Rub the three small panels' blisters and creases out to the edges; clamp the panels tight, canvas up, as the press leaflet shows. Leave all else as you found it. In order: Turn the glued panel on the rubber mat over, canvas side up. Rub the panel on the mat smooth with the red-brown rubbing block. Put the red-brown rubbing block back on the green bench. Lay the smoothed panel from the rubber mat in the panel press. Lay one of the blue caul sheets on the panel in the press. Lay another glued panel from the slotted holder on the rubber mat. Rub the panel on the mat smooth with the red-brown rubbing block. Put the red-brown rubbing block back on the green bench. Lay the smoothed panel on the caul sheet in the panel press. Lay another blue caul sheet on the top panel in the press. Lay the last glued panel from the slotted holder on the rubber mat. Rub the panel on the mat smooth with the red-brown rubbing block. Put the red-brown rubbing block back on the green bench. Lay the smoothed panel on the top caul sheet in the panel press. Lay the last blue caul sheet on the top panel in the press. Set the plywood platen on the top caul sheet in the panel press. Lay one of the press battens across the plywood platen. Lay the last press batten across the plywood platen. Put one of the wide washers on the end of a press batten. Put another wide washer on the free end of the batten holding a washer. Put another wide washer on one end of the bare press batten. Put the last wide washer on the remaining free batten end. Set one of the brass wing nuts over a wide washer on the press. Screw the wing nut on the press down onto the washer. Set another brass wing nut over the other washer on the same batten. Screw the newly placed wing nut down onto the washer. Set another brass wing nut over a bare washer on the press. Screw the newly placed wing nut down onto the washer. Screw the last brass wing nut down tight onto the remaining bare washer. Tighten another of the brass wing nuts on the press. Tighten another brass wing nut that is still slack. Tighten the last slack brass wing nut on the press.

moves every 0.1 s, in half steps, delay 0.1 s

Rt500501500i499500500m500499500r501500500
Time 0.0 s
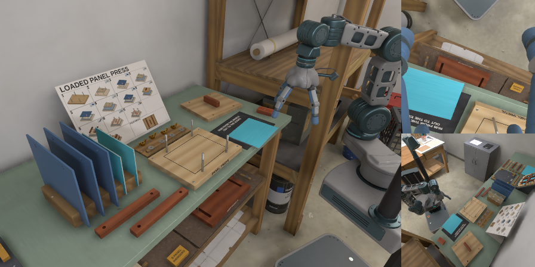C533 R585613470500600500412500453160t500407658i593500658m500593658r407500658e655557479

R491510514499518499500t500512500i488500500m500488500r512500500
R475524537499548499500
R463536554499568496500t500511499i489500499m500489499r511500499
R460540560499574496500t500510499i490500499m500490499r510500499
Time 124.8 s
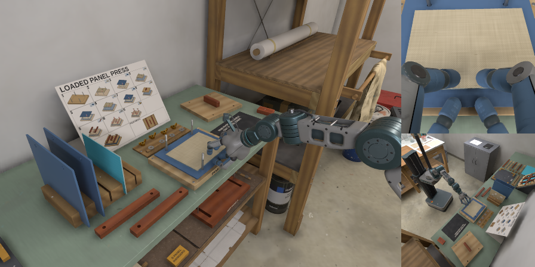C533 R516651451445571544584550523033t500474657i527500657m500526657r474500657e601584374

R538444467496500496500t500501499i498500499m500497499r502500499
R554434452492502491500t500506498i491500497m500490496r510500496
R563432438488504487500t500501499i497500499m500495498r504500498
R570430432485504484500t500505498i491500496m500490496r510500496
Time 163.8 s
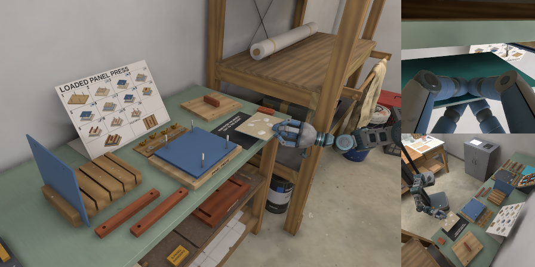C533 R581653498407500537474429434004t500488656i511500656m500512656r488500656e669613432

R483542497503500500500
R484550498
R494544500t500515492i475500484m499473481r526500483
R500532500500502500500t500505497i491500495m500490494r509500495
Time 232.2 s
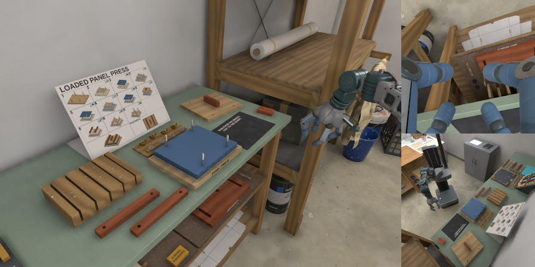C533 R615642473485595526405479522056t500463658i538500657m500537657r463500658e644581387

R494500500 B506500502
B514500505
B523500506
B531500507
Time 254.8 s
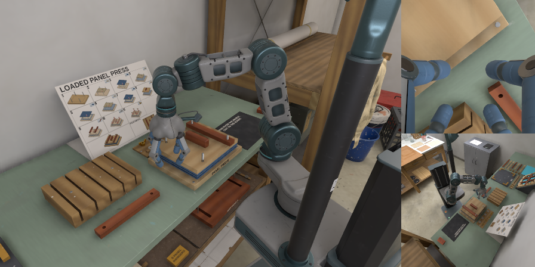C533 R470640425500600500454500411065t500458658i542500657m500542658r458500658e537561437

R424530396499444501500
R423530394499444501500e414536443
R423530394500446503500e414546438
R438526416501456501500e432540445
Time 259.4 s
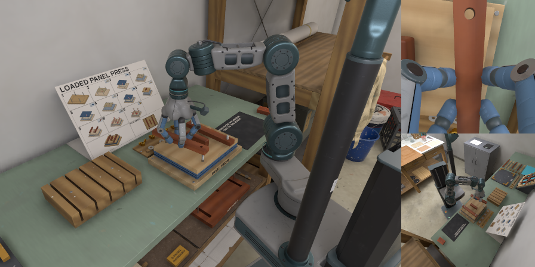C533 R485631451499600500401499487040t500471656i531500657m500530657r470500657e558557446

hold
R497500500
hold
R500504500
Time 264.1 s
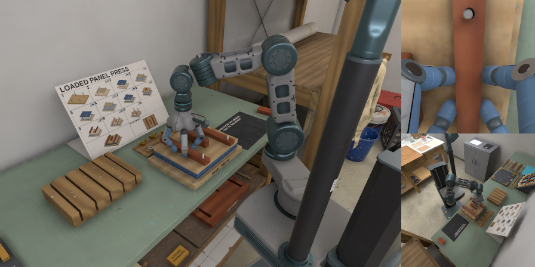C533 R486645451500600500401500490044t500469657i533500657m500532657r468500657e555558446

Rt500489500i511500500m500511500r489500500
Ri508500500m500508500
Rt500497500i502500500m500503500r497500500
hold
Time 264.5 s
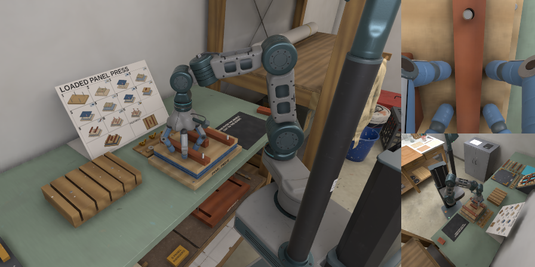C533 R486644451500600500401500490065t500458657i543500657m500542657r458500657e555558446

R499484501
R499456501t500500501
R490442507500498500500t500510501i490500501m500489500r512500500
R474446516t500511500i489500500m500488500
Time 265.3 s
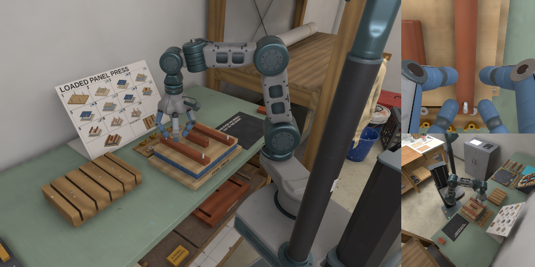C533 R474631459501600500401501489041t500470658i531500657m500530657r470500657e542561448

R413512554t500505500i496500500m500496500
R418536553t500499500i500500501m500500501r500500501
R429566544t500509496i486500494m500485494r515500494
R451590532t500501500i499500500m500499500r501500500
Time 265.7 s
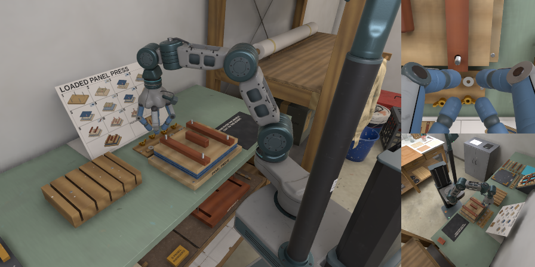C533 R457635470501600499401501489032t500474657i526500657m500525657r475500657e524569452

R473578518t500504499i494500498m500494498r507500498
R490540507t500496502i506500503m500507503r493500503
R497510500
R501502499m500505502
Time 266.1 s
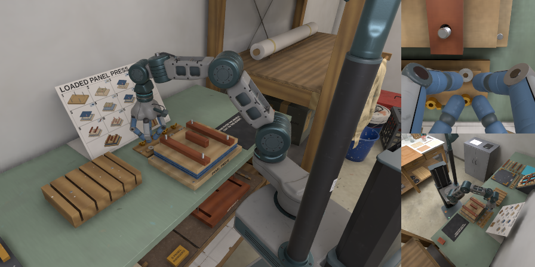C533 R451648473501600500401501489025t500477656i522500656m500521656r479500656e519572454

hold
R500504500
R501518501
R503536503
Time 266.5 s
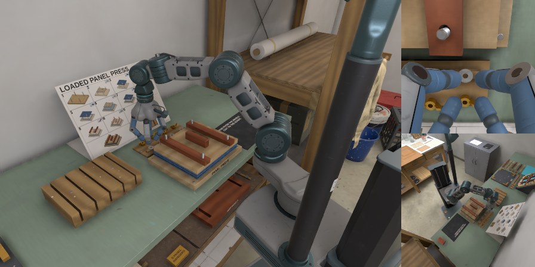C533 R451648473500600500401500489030t500475657i525500657m500525657r475500657e520572454

R504544504
R504542504
R503536503
R501530501
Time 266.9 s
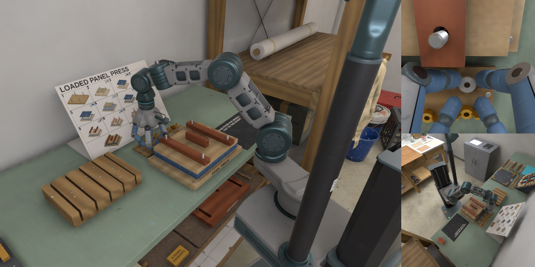C533 R452657474501600500401501489030t500475657i525500657m500525657r475500657e519574455

R500516500
hold
Rt500511500i489500500m500489500r511500500
hold
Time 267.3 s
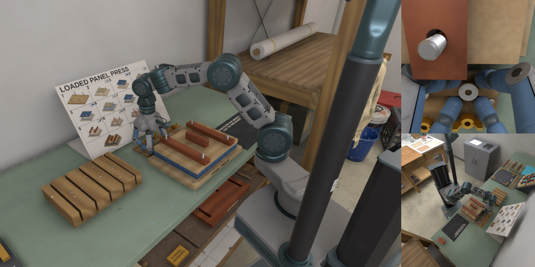C533 R452660474500600500401500489030t500475657i525500657m500524657r476500657e518574455

Rt500503500i492500500m500489500r511500500
Rt500502497i496500496m500496496r504500496
Rt500507495i490500493m500490493r510500493
R500508500t500511493i485500490m500486490r514500490
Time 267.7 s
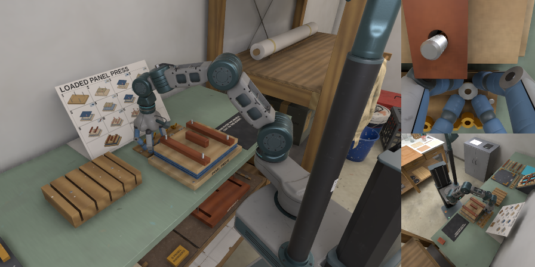C533 R452660474500600500401500489022t500479658i521500658m500520658r480500658e519574455

Rt500510495m500487492
Ri486500493m500487493r513500493
hold
Rt500508496i487500494
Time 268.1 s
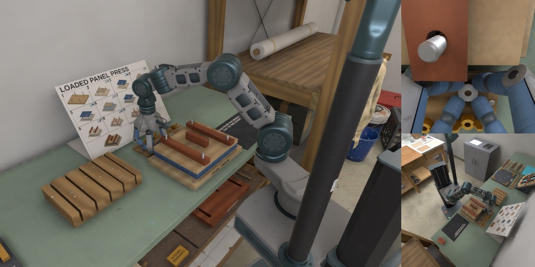C533 R452660474500600500401500489020t500480656i520500656m500519656r481500656e518574455

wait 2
R500498500
R499490499
R497468497t500507497i489499495m500490495r510499495
R496444496t500506498i491499496m500492496r508499496
R497430494t500504499i493499497m500495498r506499498
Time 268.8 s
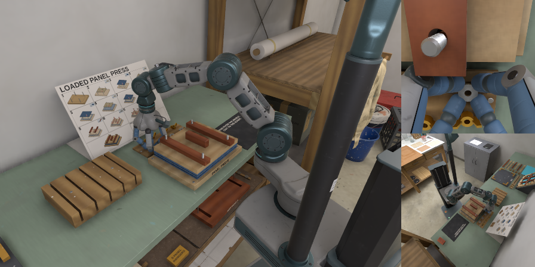C533 R452656474500600500401500489018t500481655i519500656m500518655r482500655e519573454

R502424496i493499496r506499497e513490496
R516420491i493499496r506499497
R533424486t500505498i491499496m500492497r508499496
R542438480t500504498i493499497m500493497r507499497
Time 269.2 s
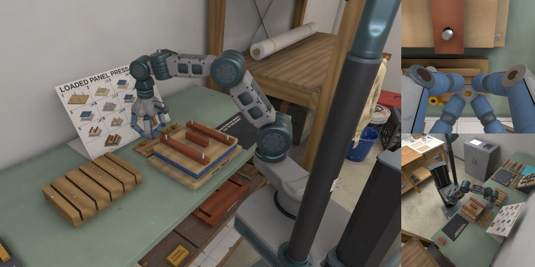C533 R453642472500600500401500489018t500481656i519500655m500518656r482500656e522571453

R545454480t500505497i492499496m500492496r508499496
R545474480t500506497i490499495m500490495r510499495
R543488482t500505498i491499496m501492496r508499496
R539506483t500504499i493499497m501494497r507499497
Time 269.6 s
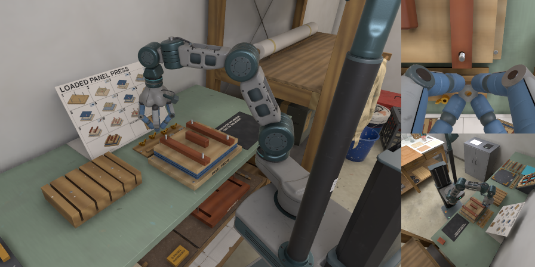C533 R463631468500600500401500489018t500481656i519500655m500518656r482500656e534564450

R533518486i493499497r506499497
R520516492t500504498i493499497r506499497
Ri493499497r506499497
Ri493499497r507499497
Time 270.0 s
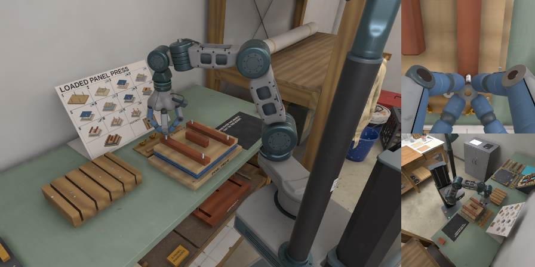C533 R469634466500600500401500489018t500481656i519500656m500518656r482500656e539562450

Ri493499497r507499497
Ri493499497r507499497
R500504500i493499497r507499497
R500510500i493499497r506499497
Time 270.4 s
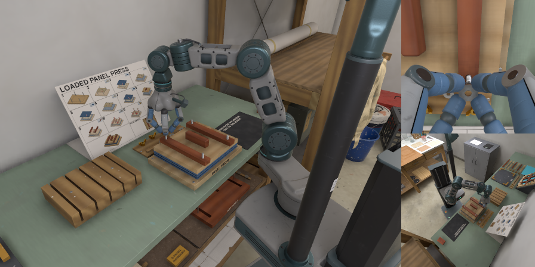C533 R469634466500600500401500489018t500481656i519500656m500518656r482500656e539562450

R500514500i493499497m501493497r506499497
R500516500i493499497m501493497r506499497
R500516500i493499497m501493497r506499497
R500516500i493499497m501493497r506499497
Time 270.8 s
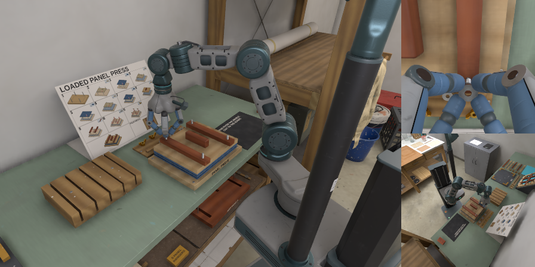C533 R469637466500600500401500489018t500481656i519500656m500518656r482500656e538563450

R500516500t500502499i496499498m500497498r503499498
R500516500t500499500i501500500m500500499r501500500
R500512500t500498500i502500500m500502500r498500500
Rt500496500i504500500m500504500r496500500
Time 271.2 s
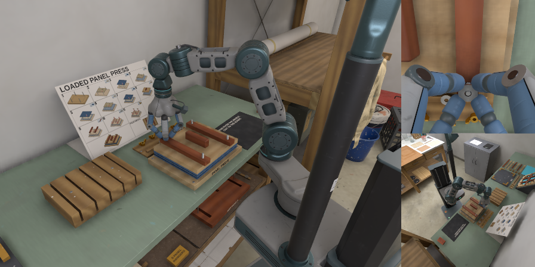C533 R468640466500600500401500489020t500480656i520500656m500519656r481500656e538563450

Rt500492501i508500501m500509501r491500501
Rt500492501i509500501m500510501r490500501
Rt500493501i508500501
Rt500495501i504500501m500504501r495500501
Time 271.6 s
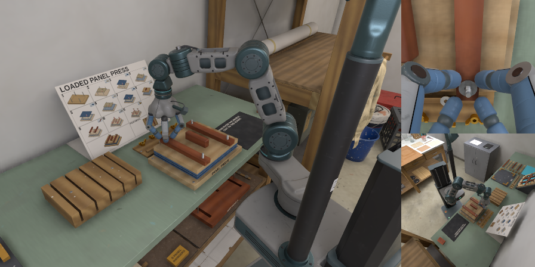C533 R469640466500600500401500489033t500474656i526500656m500526656r474500656e538563450

Rt500498501r498500501
hold
hold
R500474500t500501500
R500450503t500506500i495500500m500496500r505500500
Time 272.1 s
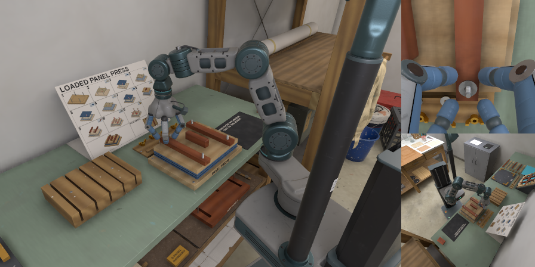C533 R469641466500600500401500489042t500469658i530500657m500530657r470500658e538563450

R495450513
R491466522m500496500
R485484533t500504498i495500498m500495498r506500498
R483496540t500500499i499500500m500498500r501500500
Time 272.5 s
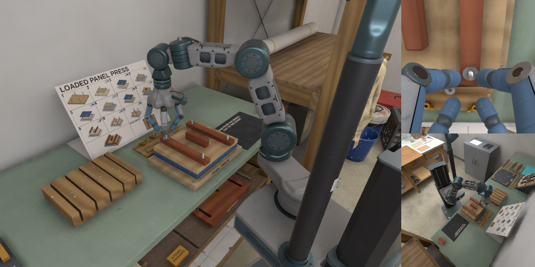C533 R467631469500600500401500489032t500475658i526500657m500526657r474500658e536563451

R482510545t500499500
R482520545
R482532545
R482544542
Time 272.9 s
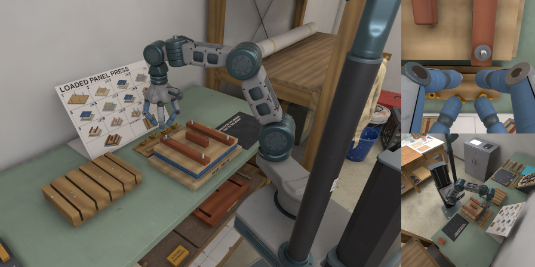C533 R463634478501600500401501489031t500475657i525500657m500525657r475500657e530567455

R485564533
R491576522
R497554511
hold
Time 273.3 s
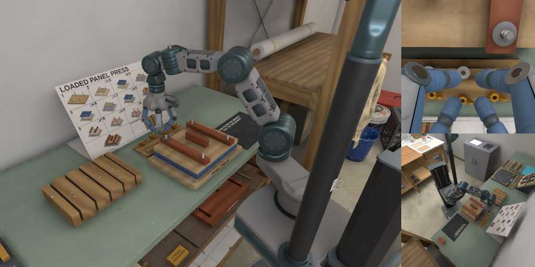C533 R461647484501600500401501489031t500475657i525500657m500525657r475500657e526570459

hold
hold
hold
R503518503
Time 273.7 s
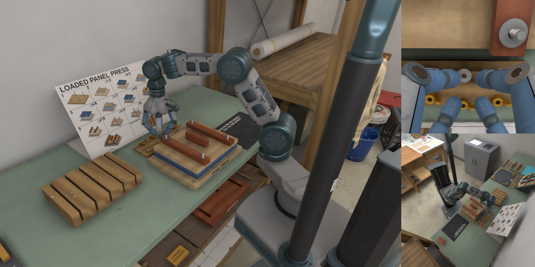C533 R460648484500600500401500489031t500475657i525500657m500525657r475500657e526570459

R504538504
R504546507499500501500
R504542504
R503534503
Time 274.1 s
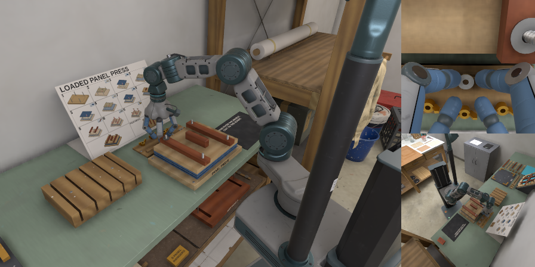C533 R461655485500600499401500489031t500475657i525500657m500525657r475500657e526572460

R503530500
R500518500501498501500
hold
R500504500500500500500t500512500i489500500m500489500r511500500
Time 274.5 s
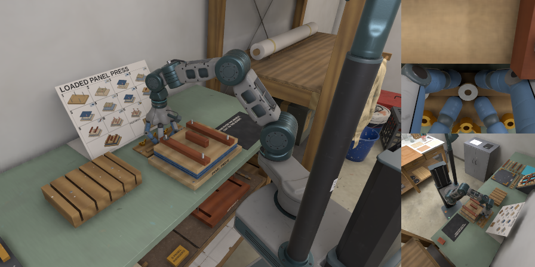C533 R461660486499600500401499489031t500475657i524500657m500525657r476500657e525573460

Ri489500500
Rt500509500i492500500m500492500r508500500
Rt500501497i495500496m500495496r504500496
Rt500505494i489500492m500489492r511500492
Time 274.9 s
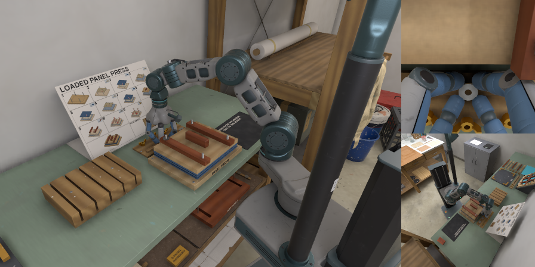C533 R462659486500600500401500489022t500480659i520500659m500521659r480500659e525573460

Rt500509493i485500490m500484490r515500490
Rt500509495m500486492r514500492
R500502500t500508496i486500493
hold
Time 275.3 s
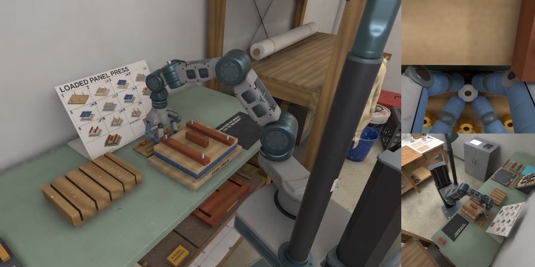C533 R462660486500600500401500489020t500480656i520500656m500519656r481500656e526573461

hold
R500496500
R499488499
R497466497e509498497
R496442496
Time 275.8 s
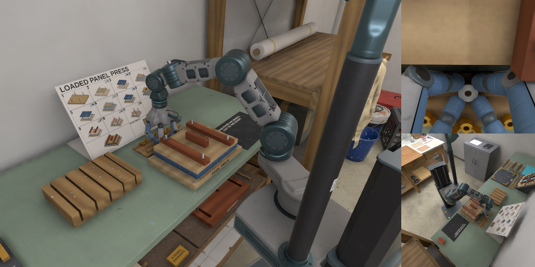C533 R461658485500600500401500489018t500481655i519500656m500518655r482500655e526572460

R500426494500498500500
R506418486500494500500
R525410468500486500500
R548410446500476500500
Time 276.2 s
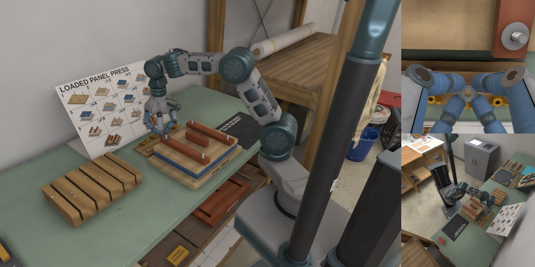C533 R462643483499600500401499486018t500481655i519500656m500518655r482500655e531568457

R569434424500464500500
R584464408499456499500m500489495r511500495
R591486401500452497500
R592498400500450497500
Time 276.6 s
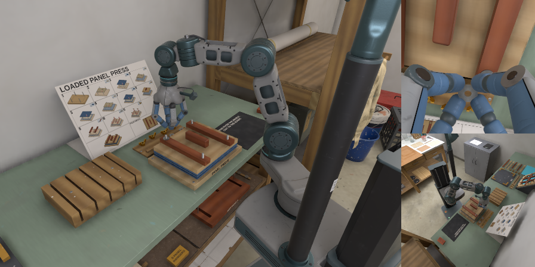C533 R477631467499600500408499460018t500481655i519500656m500518655r482500655e551559449

R591502398499450499500
R591504401499452499500
R582512409499456499500
R569522424499464499500
